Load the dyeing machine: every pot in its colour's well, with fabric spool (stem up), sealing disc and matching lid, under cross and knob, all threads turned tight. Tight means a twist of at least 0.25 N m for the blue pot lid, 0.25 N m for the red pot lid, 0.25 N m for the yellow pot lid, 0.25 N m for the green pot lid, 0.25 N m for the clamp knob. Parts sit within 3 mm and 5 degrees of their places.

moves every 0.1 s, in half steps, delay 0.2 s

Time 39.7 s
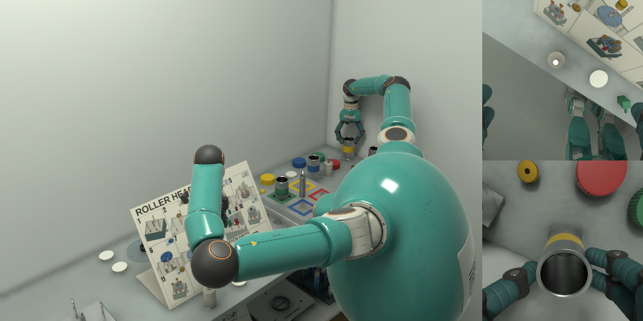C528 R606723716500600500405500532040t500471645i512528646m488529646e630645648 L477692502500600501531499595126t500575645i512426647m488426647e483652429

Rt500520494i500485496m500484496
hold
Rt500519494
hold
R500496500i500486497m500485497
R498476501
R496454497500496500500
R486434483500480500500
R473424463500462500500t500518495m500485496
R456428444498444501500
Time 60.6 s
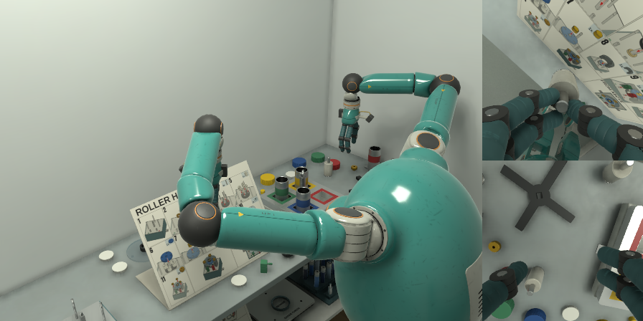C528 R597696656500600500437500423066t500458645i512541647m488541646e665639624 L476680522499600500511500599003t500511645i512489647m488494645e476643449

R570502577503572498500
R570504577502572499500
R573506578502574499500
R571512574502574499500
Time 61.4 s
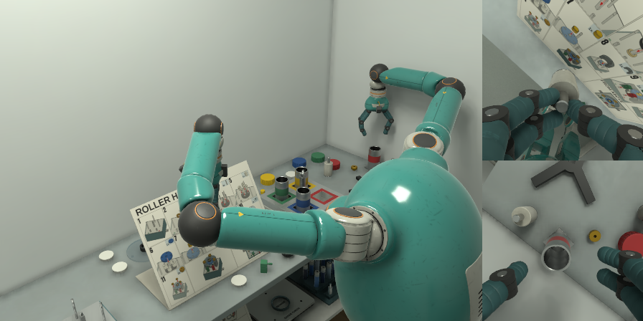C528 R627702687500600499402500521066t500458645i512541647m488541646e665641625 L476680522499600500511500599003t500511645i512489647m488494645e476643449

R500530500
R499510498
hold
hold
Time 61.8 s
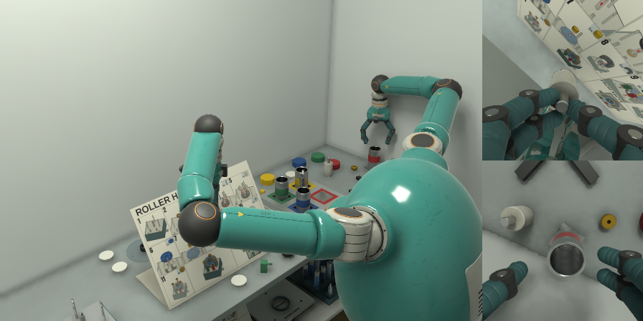C528 R628711689501600500405501532066t500458645i512541647m488541646e665642625 L476680522499600500511500599003t500511645i512489647m488494645e476643449

R500514510501500502500
R501528517
R501538514
R501540507t500504500i500496500m500496500
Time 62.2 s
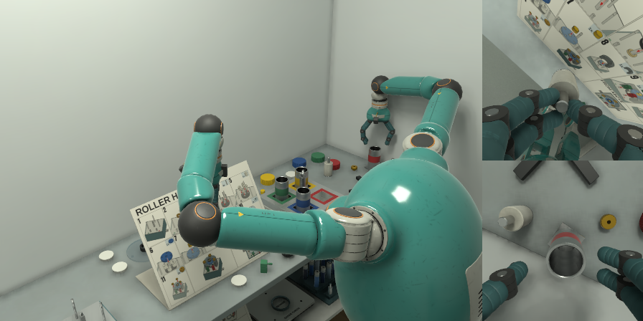C528 R628713690500600500405500532066t500458645i512541647m488541646e663642626 L476680522499600500511500599003t500511645i512489647m488494645e476643449

R500536503501498502500t500512500i500488500m500488500
R501528502t500512500i500488500m500488500
R502516499t500511500i500489500m500489500
Rt500507499i500495499m500495499
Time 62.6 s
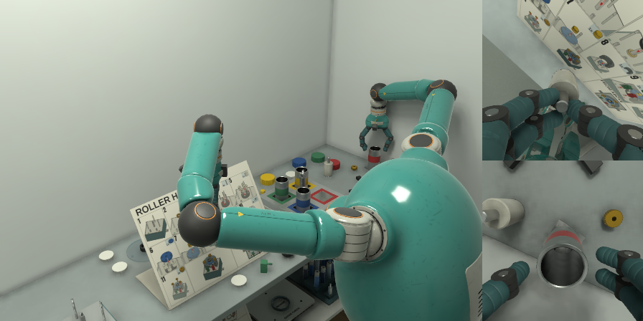C528 R628721692500600500405500531053t500464646i512535647m488535647e661643628 L476681522499600500511500599003t500511645i512489647m488494645e476643449

R500500500t500515496i500489498m500490498
Rt500523492i500483495m500484495
Rt500521493
Rt500521493i500483495m500484496
Rt500520494i500484496
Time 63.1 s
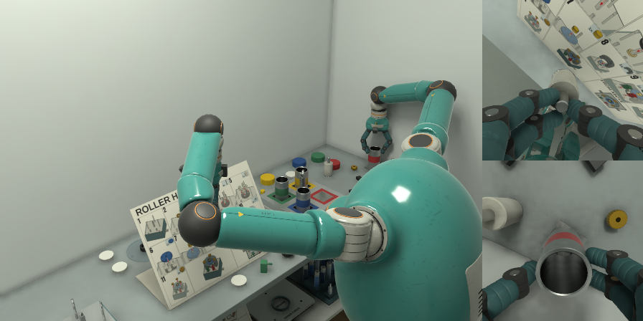C528 R628723692500600501405499531041t500471645i512529646m488528646e661644628 L476680522499600500511500599003t500511645i512489647m488494645e476643450

Rt500519494i500485496m500486497
hold
Rt500518495
Ri500486497m500487497
hold
hold
Rt500517495
hold
R498498501i500487497m500488497
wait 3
R499478498
R496456498
R485440484500490500500
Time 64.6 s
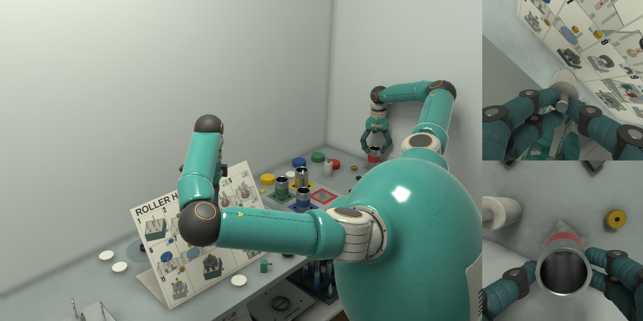C528 R628722692500600500405500531041t500471645i512529647m488528646e661643628 L476680522499600500511500599003t500511645i512489647m488494645e476643450

R470436465500476500500
R451446447500464500500
R440460433498454501500
R435470426497450500500
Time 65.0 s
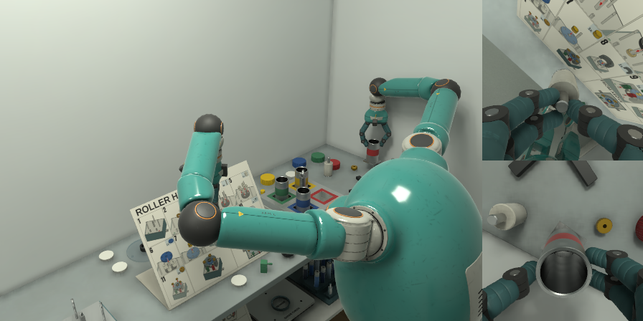C528 R624710687499600501402499520041t500471645i512529647m488528646e666641625 L476680522499600500511500599003t500511645i512489647m488494645e476643449

R434470425497450500500
R434474425498450501500
R434478425498450501500t500516496
R433484423498450501500
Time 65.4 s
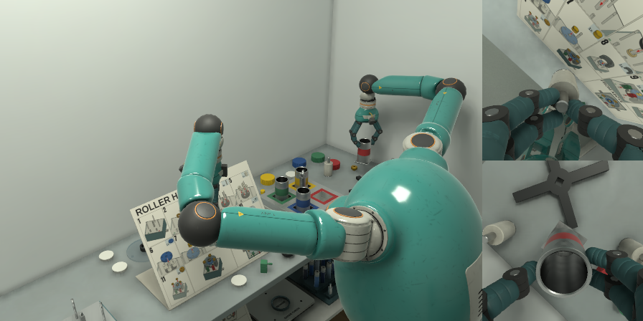C528 R609704671500600501402500483041t500471645i512529647m488528646e667640623 L476680522499600500511500599003t500511645i512489647m488494645e476643450

R431488422498448501500
R431492422498448501500
R433494423497450500500t500515496
R433498423497450500500m500489498e457486516
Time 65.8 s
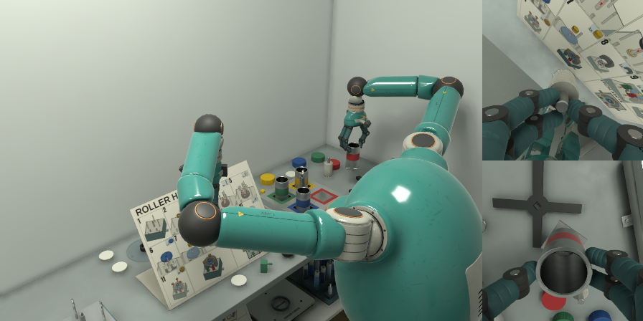C528 R595701654500600501416500446041t500471645i512529647m488528646e663639626 L476680522499600500511500599003t500511645i512489647m488494645e476643450

R433500423498450501500i500488497
R433500423498450501500
R434506422498450501500
R434508425498450501500
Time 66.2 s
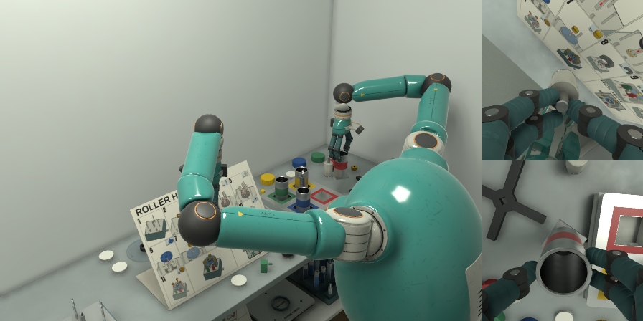C528 R580701637500600501442501419041t500471645i512529647m488528647e652637630 L476680522499600500511500599003t500511645i512489647m488494645e476643450

R439506431500454500500
R453504446500464500500t500514496
R470502465498478501500i500489497m500490497e462494504
R486500483498490501500e483496501
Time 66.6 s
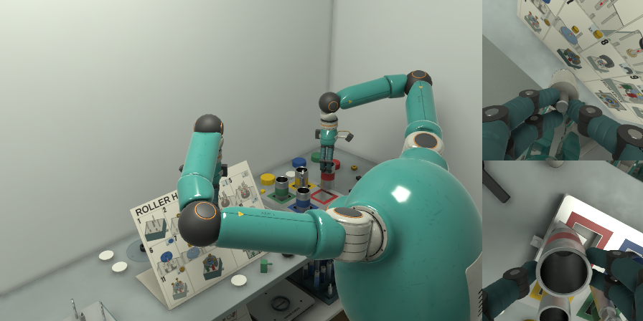C528 R566704621500600501474501403041t500471645i512529647m488528647e637636633 L476681522499600500511500599003t500511645i512489647m488494645e476643450

Rt500513496e494498499
hold
hold
R501508502t500515496i500488497m500489497
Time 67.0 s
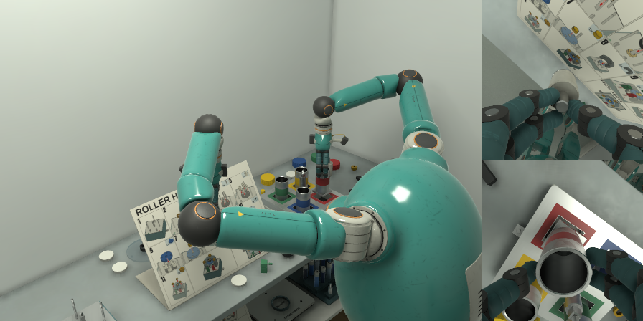C528 R563704618500600501481501402041t500471645i512529647m488528646e635635633 L476680522499600500511500599003t500511645i512489647m488494645e476643449

R503516500
R504518499
R504516499
R500512500
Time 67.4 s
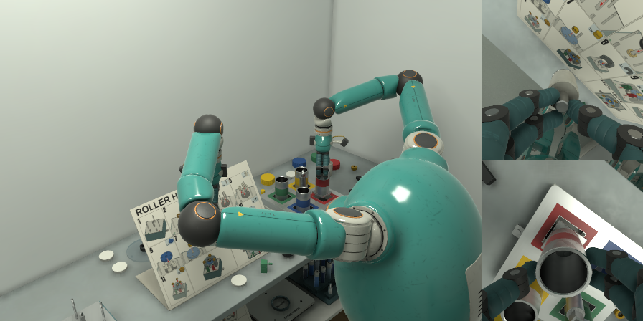C528 R563707618500600501481501402041t500471645i512529647m488528646e635636634 L476681522499600500511500599003t500511645i512489647m488494645e476643449

R500508500
R500504500
hold
hold
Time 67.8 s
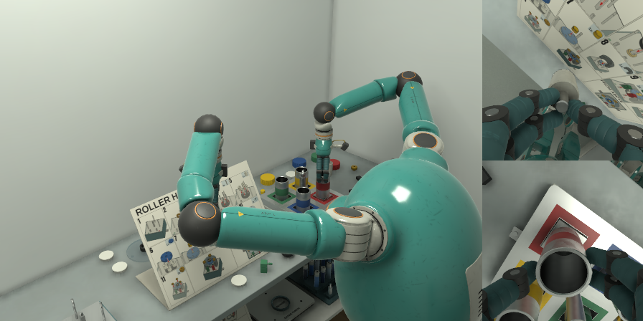C528 R563710618500600501481501402041t500471645i512529647m488528646e635637634 L476681522499600500511500599003t500511645i512489647m488494645e476643449

hold
hold
hold
R502498499
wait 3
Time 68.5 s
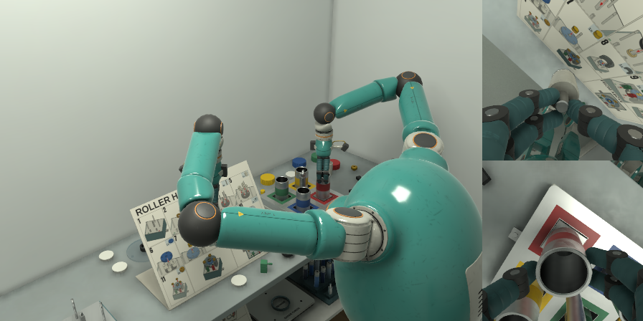C528 R564710618500600501481501402041t500471645i512529647m488528646e635637634 L476680522499600500511500599003t500511645i512489647m488494645e476643449

R500510500
R500522500
R500524500
R499516498
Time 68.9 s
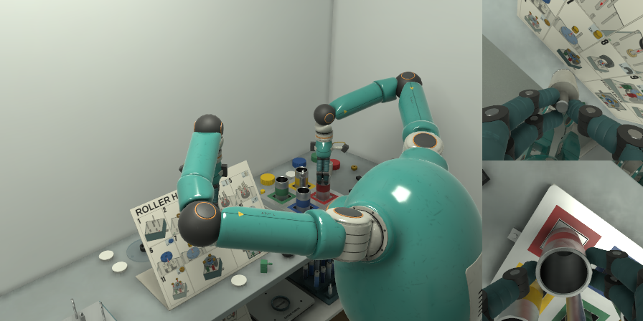C528 R564713618500600501481501402041t500471645i512529647m488528646e634638635 L476681522499600500511500599003t500511645i512489647m488494645e476643449

hold
hold
R500500500
hold
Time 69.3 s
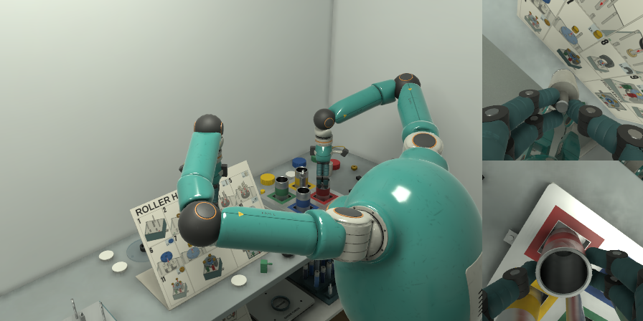C528 R564715618500600501481501402041t500471645i512529647m488528646e634639635 L476680522499600500511500599003t500511645i512489647m488494645e476643449

R500504500t500511497i500491498m500492498
Rt500504499i500497499m500497499
R500502500t500499500i500501500m500501500
Rt500498500i500502500m500502500
R500498500t500497500i500503500m500503500
R500482500t500496500i500504500m500504500
R501462504t500492500i500507500m500508500
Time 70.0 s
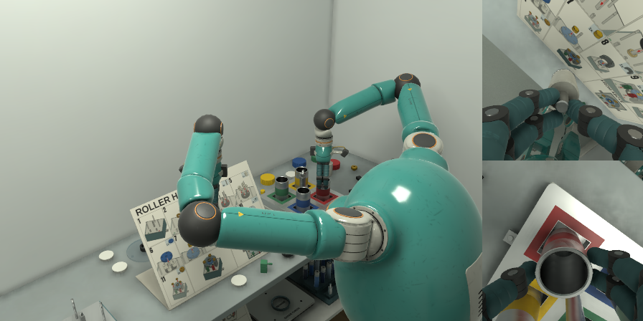C528 R564715618500600501481501402046t500468645i512531647m488530646e634639635 L476681522499600500511500599003t500511645i512489647m488494645e476643450

R508454529500502500500e521482491
R514458557500504500500t500505500i500495500m500495500
R520466581499506498500t500512500i500488500m500488500
R524478593499506498500
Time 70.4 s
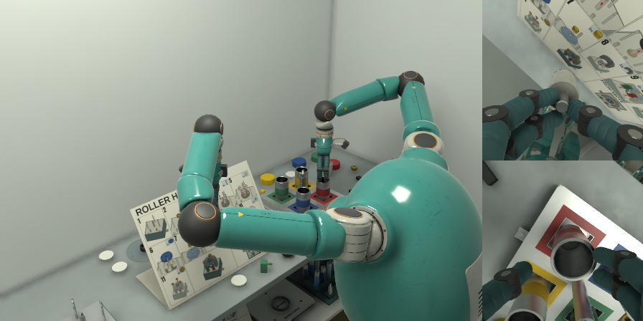C528 R565706624500600501479501402057t500463645i512536647m488536646e638636633 L476681522499600500511500599003t500511645i512489647m488494645e476643450

R525486597500506500500t500508500i500492500
R526490599501506502500t500507499i500495499m500495499
R527496600500506500500t500503500i500497500m500497500
R527504600502506499500t500505499i500495499m500496499
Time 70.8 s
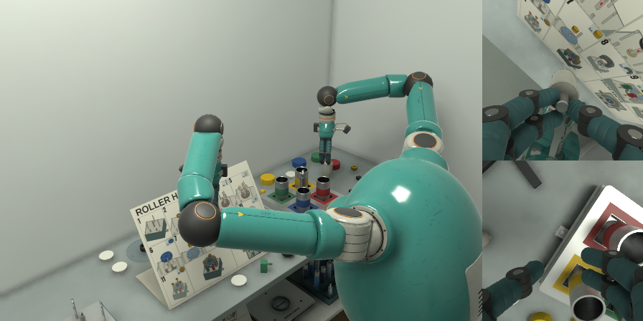C528 R571703645500600500475500403032t500475645i512524647m488524646e644638633 L476681522499600500511500599003t500511645i512489647m488494645e476643449

R525512597502506499500t500513496i500489497m500490498e492504503
R525518597t500502500i500499500m500499500
R524528596501504502500t500507498i500494499m500494499
R522542584501506502500t500494503i500504502m500503502
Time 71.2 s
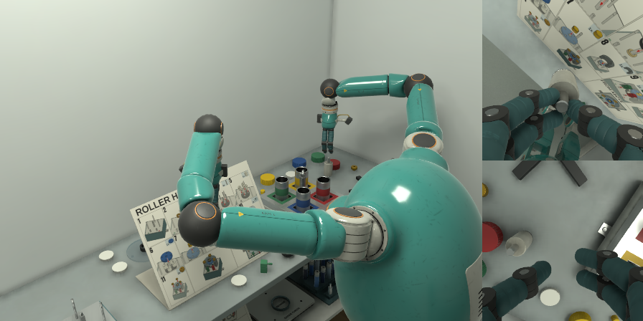C528 R577704667500600499471499404016t500485643i512517645m488518645e642639633 L476680522499600500511500599003t500511645i512489647m488494645e476643449

R516546556t500495502m500502501
R506544528502502499500
R503526510
hold
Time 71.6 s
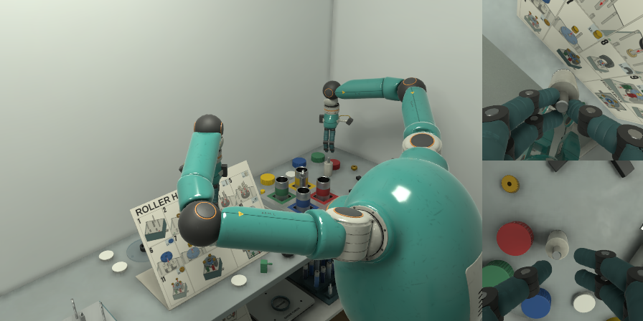C528 R580714680500600499468499405023t500479645i512520647m488520646e638644636 L476681522499600500511500599003t500511645i512489647m488494645e476643449

hold
hold
R494512502
R486522505501500502500
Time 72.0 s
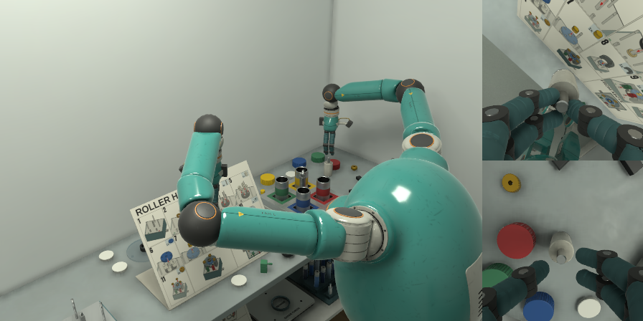C528 R580715680500600500468500405025t500479646i512520647m488520646e638644636 L476680522499600500511500599003t500511645i512489647m488494645e476643449

R486532505
R490534503t500505500i500496500m500496500
R496532501i500495500
R500524500t500505500i500495500m500495500
